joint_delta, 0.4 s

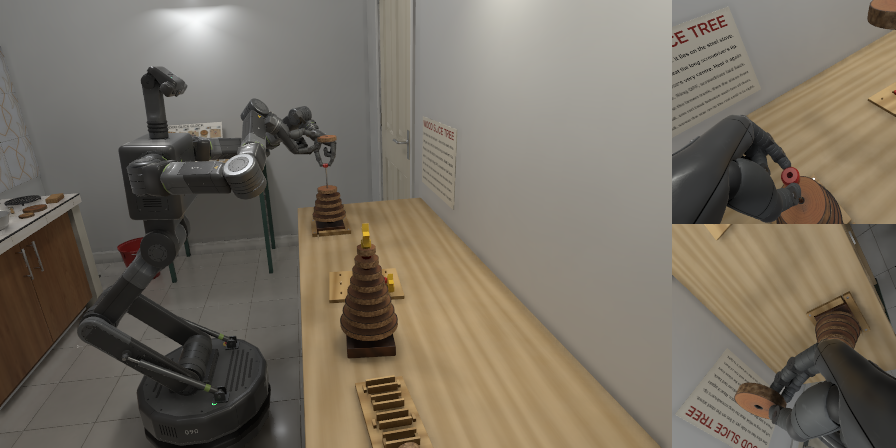R joints 94 27 -61 114 52 -95 -120, 543 -52 385, 97 25 0, 0 0 -100, 7, tips 14 34 124, 24 56 125, 7 56 125, -10 43 56, -22 42 51. L joints 81 37 -53 90 75 -74 38, 577 110 269, -8 -39 -92, -96 27 -3, 8, tips 15 -30 124, 16 -62 125, 6 -44 67, -10 -42 60, -21 -40 54. Torso joints 265. Base. Camera 487 -1503 628, 7 93 -35, 99 -9 -6

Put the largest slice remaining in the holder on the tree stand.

R500500500500500500500493t501521492i498490496m499489495r500500501l500500500 L451517478521478553499492t500497499i500504499m500500499r500500500l500500500 B500500500
